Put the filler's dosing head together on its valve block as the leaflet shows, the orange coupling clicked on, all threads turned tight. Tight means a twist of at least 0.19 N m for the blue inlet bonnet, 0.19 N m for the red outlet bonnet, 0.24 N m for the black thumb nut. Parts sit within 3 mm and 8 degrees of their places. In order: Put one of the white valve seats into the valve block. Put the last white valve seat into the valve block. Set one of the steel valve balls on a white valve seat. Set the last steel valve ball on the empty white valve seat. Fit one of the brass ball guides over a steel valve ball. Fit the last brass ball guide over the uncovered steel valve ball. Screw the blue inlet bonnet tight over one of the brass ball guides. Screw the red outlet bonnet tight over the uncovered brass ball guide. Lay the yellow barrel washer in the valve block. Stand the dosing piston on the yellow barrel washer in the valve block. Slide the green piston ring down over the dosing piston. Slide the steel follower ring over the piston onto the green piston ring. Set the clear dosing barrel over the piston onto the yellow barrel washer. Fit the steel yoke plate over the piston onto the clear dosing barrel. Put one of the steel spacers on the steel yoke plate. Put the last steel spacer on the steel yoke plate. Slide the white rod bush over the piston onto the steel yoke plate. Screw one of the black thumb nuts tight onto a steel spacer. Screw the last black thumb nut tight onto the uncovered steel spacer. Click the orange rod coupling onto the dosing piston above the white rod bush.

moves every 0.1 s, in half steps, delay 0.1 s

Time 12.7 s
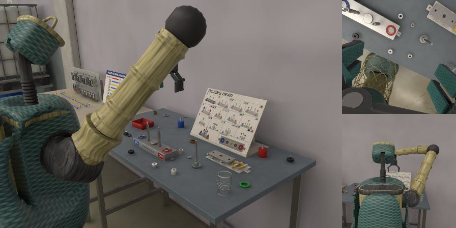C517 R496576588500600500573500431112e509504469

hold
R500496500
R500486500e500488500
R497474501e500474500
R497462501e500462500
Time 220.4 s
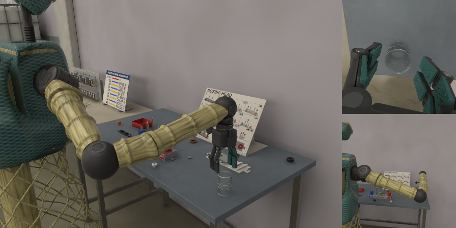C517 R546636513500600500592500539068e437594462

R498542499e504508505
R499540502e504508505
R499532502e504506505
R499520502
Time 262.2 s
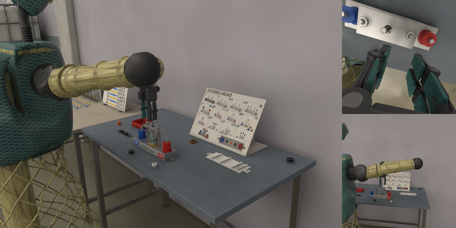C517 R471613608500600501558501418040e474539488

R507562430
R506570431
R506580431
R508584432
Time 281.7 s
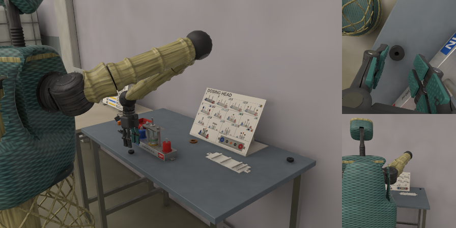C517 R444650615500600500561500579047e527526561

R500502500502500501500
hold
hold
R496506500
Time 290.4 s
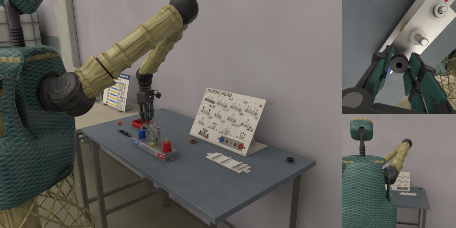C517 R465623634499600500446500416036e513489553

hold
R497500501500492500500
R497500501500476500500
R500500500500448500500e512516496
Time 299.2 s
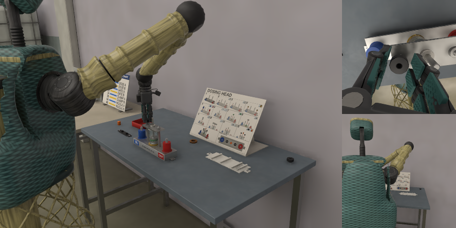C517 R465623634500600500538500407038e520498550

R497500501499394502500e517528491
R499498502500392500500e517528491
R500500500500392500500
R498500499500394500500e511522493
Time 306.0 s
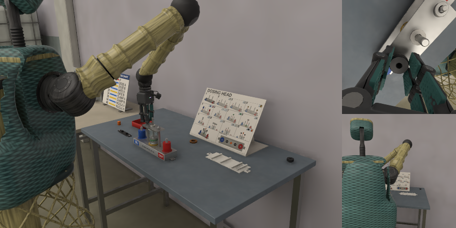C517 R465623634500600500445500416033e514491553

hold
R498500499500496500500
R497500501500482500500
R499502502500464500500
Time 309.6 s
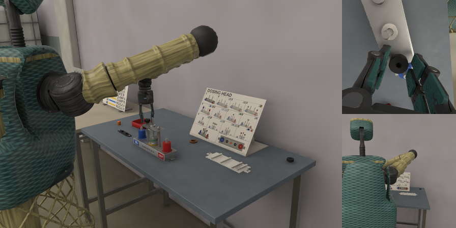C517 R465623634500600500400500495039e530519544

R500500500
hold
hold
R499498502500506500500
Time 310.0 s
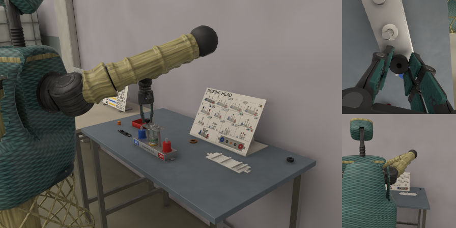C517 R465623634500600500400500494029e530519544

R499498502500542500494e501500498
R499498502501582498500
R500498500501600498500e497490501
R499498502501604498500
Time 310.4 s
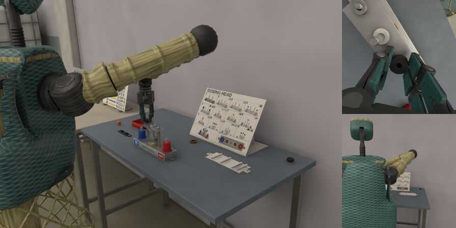C517 R465624634499600500410500543029e530518544

R499498502501604498500e496488502
R499498502501606498500
R499498502499604497500e495488504
R499498502499604497500
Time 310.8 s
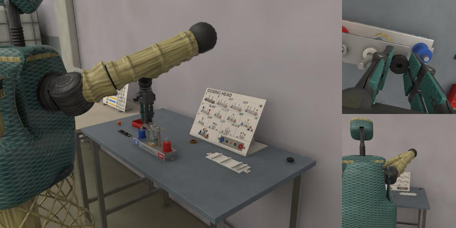C517 R465624634499600500466500594029e529516545

R499498502499604497500e492482505
R499498502499604497500
R499498502499604497500e494486506
R499498502501604498500
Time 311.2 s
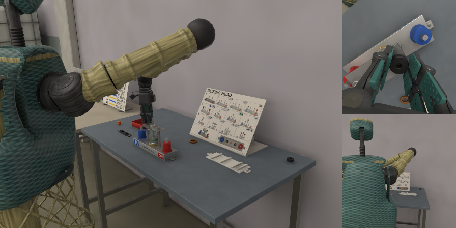C517 R465624634500600500541500591029e527513546

R499498502500604500500e492482505
R499498502501604498500e492484505
R499496502501604498500
R499496502501604498500e490480505
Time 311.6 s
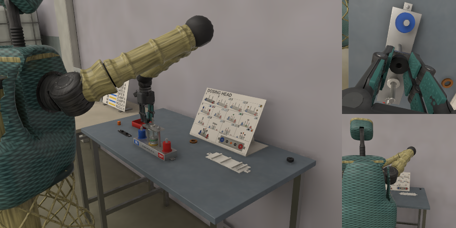C517 R465624634500600500589500545029e526510547

R499496502501604498500
R499496502499606497500e489478507
R499496502499604497500
R499496502499604497500e486474508
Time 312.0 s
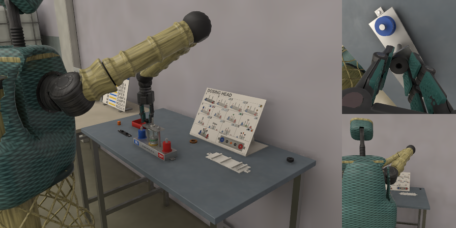C517 R465624634499600500592501460029e524505548

R499496502499604497500
R499496502499604497500e484474511
R499496502499604497500
R499496502499604497500e481470512
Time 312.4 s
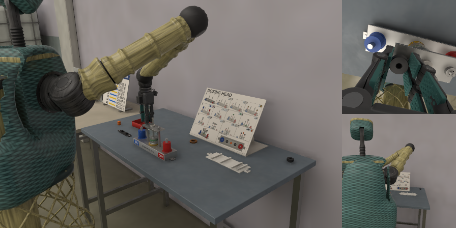C517 R465624634499600500538501407029e520500550

R501496503499604497500
R501496503498604499500e478468513
R501494503498604499500e478468513
R501494503498574499500
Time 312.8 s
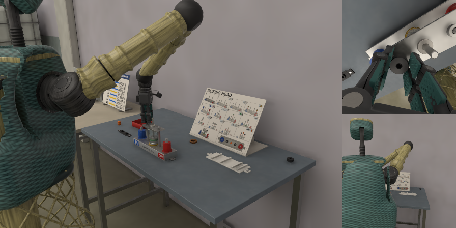C517 R465624634500600500471500404029e517495552

R501494503498532499500
hold
R502494501500500500500
hold
hold
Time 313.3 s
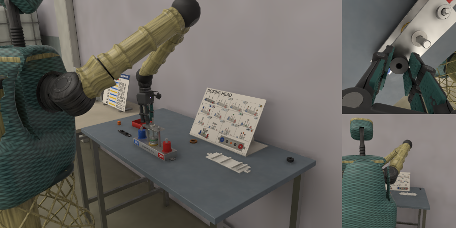C517 R465624634500600500449500414029e515492553

R501494503500502500500
R502494501500508500500
R502494501500508500500
hold
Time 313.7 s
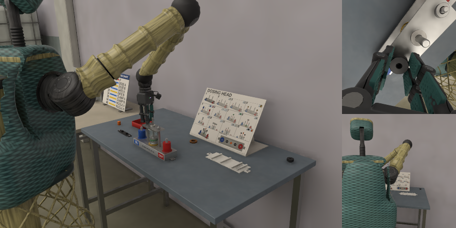C517 R465624634500600500445500416029e514491553

hold
R501494503500498500510
hold
hold
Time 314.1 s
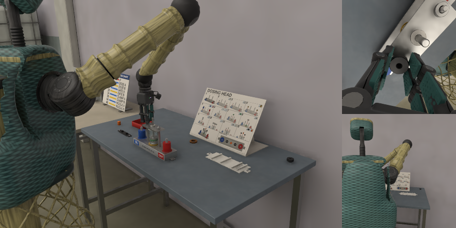C517 R465624634500600500445500416035e514491553

hold
R498502499500494500500
R498502499500480500500e508512495
R498502499500460500500
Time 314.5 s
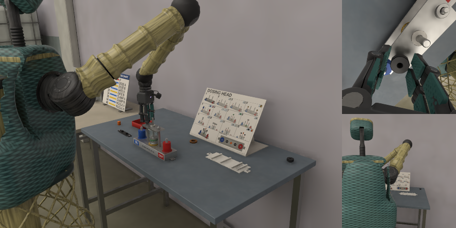C517 R465623634500600500451500413039e515492553

R500502500500428500500e517526491
R500500500498404499500e522530490
R500500500498396499500
R498500499499394502500e521528489
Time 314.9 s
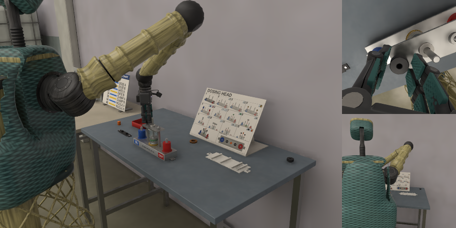C517 R465624634500600500503500400039e518496551

R498500499499394502500e522532487
R500500500500394500500
R500500500500394500500e514524492
R497500501500394500500
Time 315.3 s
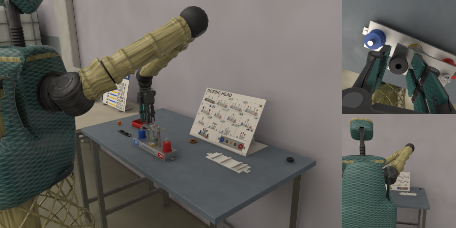C517 R465624634500600500580500440039e522503549

R497500501499394502500e514524492
R498500499499394502500
R500500500500394500500e512522491
R499498502500394500500
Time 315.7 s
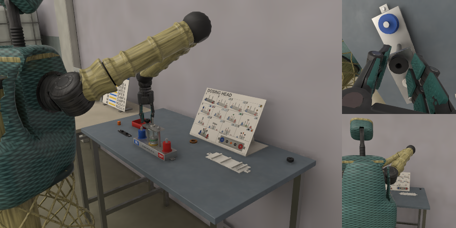C517 R465624634500600500600500504039e524507548

R498500499500394500500e510522495
R497500501500394500500
R498500499500394500500e509520493
R500500500499394502500
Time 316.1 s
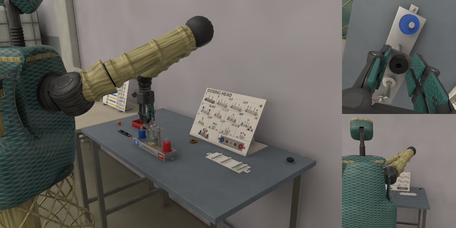C517 R465624634500600500567500574039e526511547

R500500500499396502500e509518493
R499498502500398500500
R498500499500400500500e508514495
R498500499500400500500
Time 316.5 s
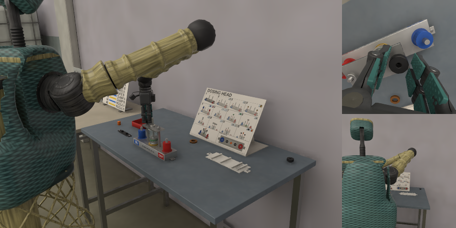C517 R465624634500600500487500599039e528515546

R500500500499398502500e508516495
R499500502499398502500
R499500502500400500500e508516495
R497498501502400501500
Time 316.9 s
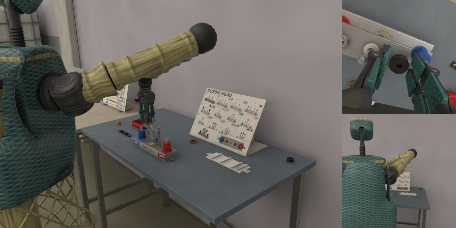C517 R465624635500600500423500563039e530518545

R498500499499400502500e506512494
R500500500500400500500
R500500500500424500500
R497498501500460500500e504506498
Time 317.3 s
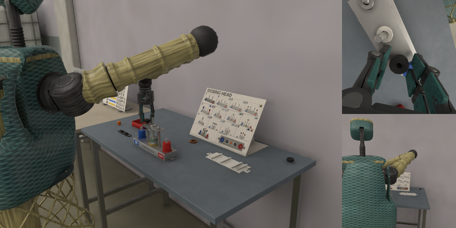C517 R465624634500600500400500505039e530519544

R497498501500486500500
R500500500
hold
R498500499500502500485
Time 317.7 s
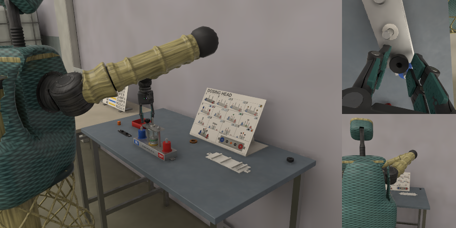C517 R465624634500600500400500494039e531520544

hold
R500500500500500500500
hold
R499500502500512500500
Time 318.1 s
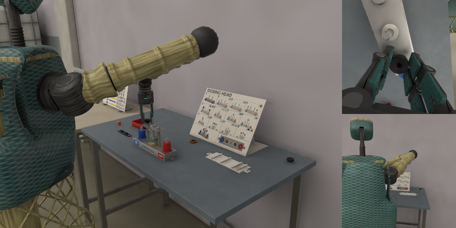C517 R465624634500600500400500494029e531520544

R499500502500552500494
R499500502500588500500e496492502
R499500502500602500500
R499500502500604500500e496490502
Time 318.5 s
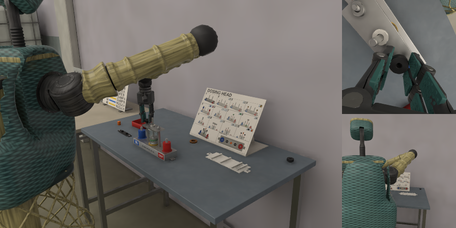C517 R465624634500600500412500547028e530518545

R499500502501604498500e496488502
R499500502501604498500e496490502
R499500502501606498500
R499500502500604500500e494488506
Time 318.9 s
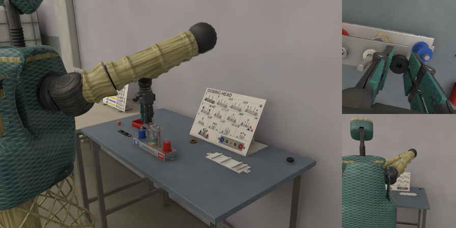C517 R465624634500600500470500596028e529516545

R499500502498604499500
R499498502499604497500e494486506
R499498502499606497500
R499498502500606500500e492484505
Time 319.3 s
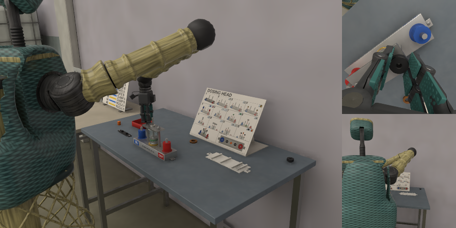C517 R465624634500600500546500589028e527513546

R499498502501604498500e492486505
R499498502501604498500
R499498502501606498500e491480504
R499498502501604498500
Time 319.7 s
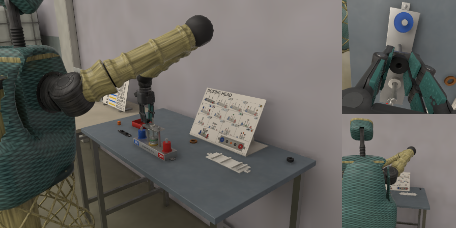C517 R465624634499600500595500530028e526509547

R499498502501604498500e489478507
R499498502499604497500e490482508
R499498502499604497500
R499498502499604497500e487478511
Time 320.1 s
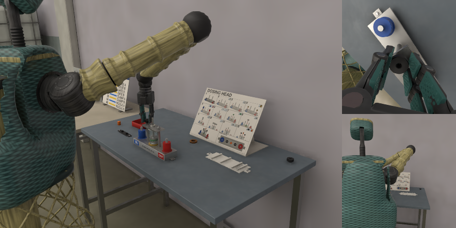C517 R465624634499600500589501455028e523505548

R499498502499604497500
R499498502499604497500e484472511
R499498502499604497500
R501496503498606499500e481472512
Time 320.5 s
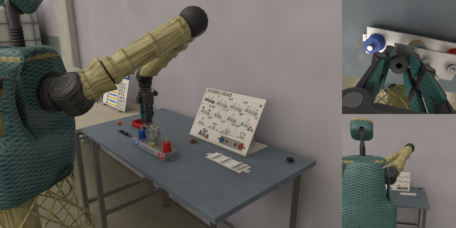C517 R465624634499600500541501409028e521501549

R501496503498600499500e482474510
R501496503498566499500
R501496503500534500500
hold
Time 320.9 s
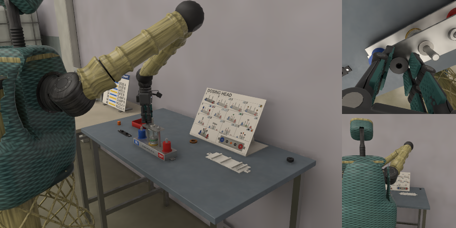C517 R465624634499600500483500401028e518496551

hold
hold
R501496503498504499510
hold
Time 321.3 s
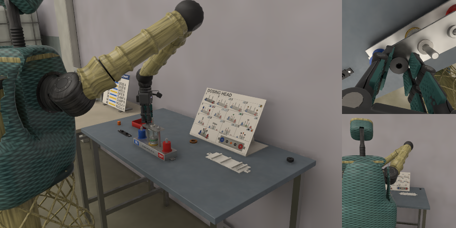C517 R465624634500600500482500402033e517496552

R500498500500502500500
hold
hold
hold
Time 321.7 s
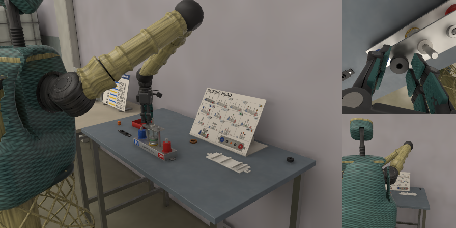C517 R465624634500600500481500402039e517496551

hold
R497486501
R498470499e499492486
R500452500e499486474
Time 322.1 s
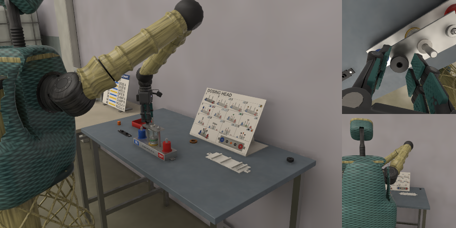C517 R465622634500600500481500402039e517495551

R504444498500498500508e499484467
R520456491500492500500e506492459
R537472485500486500500e516506451
R565486474500478500500e526520434
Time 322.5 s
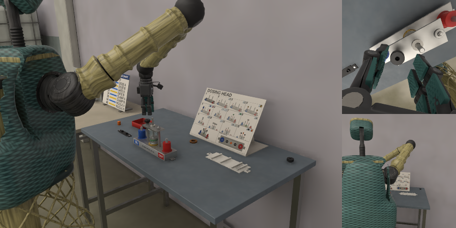C517 R469611633500600500486500401047e519493541

R586494466500470500500e532532419
R598498461500466500500e534542413
R601498460498466499500e531546414
R601498460498466499500e526544415
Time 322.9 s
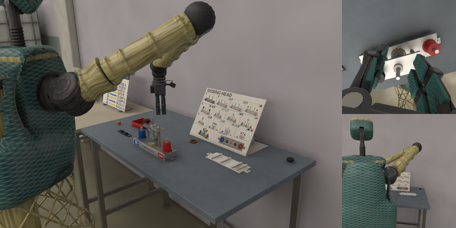C517 R490610625500600500510500400047e526502522

R601498460500464500500e521544419
R603496461500464500500e517544421
R604496460498464499500e513544431
R604496460499464497500e510542433
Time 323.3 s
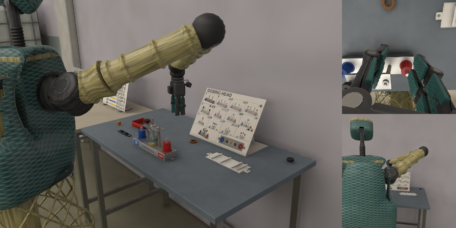C517 R509610618499600500533501406047e530509509

R604496460499464497500e508542437
R602496459499464497500
R601496460500464500500
R603496461500464500500
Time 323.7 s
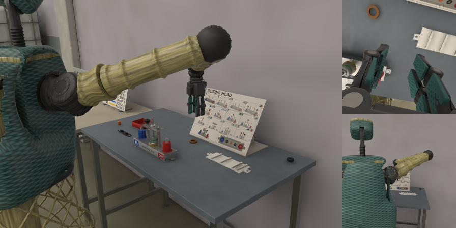C517 R535609608499600500560501420047e532520492

R603496461499464497500e503536464
R603496461499466497500
R604496460499464497500
R603494461499464497500
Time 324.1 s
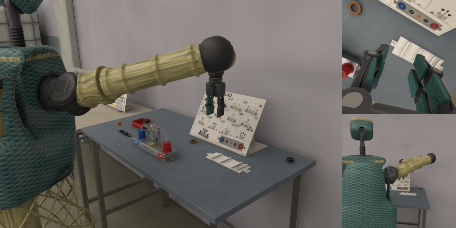C517 R557608600499600500579501438047e532527485

R603494461499464497500e501520487
R603494461501464498500e502520492
R604496460500466500500e503512499
R605494461499464497500e503504507
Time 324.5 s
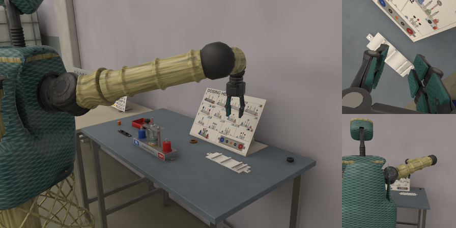C517 R580608592499600500592501461047e533531483

R603496461499464497500e504504512
R600498462499464497500e506502520
R599508464499466497500e506502525
R592526467499468497500e509508531
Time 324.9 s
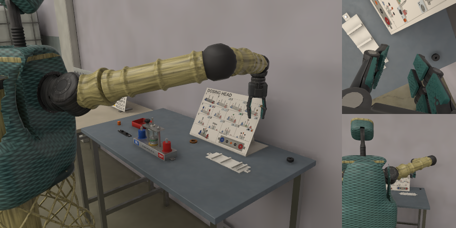C517 R600608584499600500599501484047e534531485

R584546469499470497500
R574566474500474496500
R563578480500476496500
R555584482499478497500
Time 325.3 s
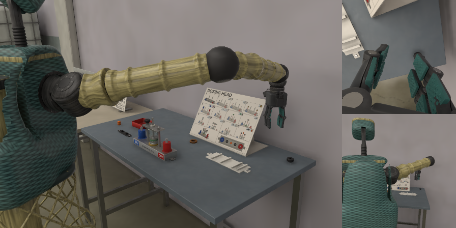C517 R618620578499600500600501505047e536534492

R553584483499480497500
R551582484500480496500
R547578484500480496500e514562558
R537566489500484496500
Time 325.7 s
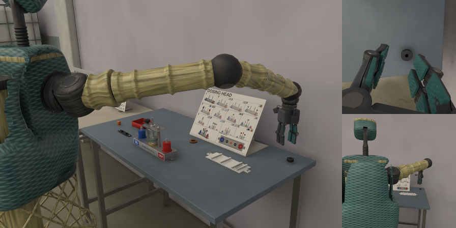C517 R633642572499600500598501522047e539542505

R526554492501488498500
R510534499
R496520502499498497500
R489504503
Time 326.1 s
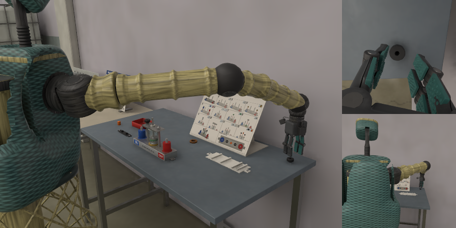C517 R638652571499600500596501528047e539547510

hold
hold
hold
hold
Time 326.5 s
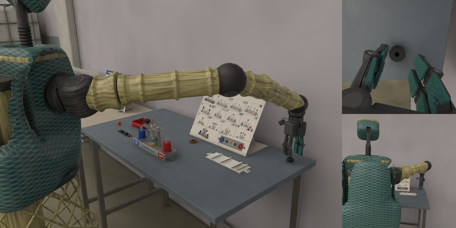C517 R638651571500600500596500528047e539546509

hold
R489498498
R488498497
R488498497
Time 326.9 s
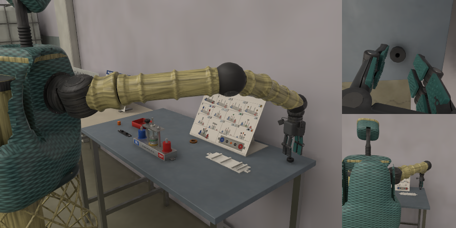C517 R637651571500600500596500528047e539545508

hold
hold
R494500499
hold
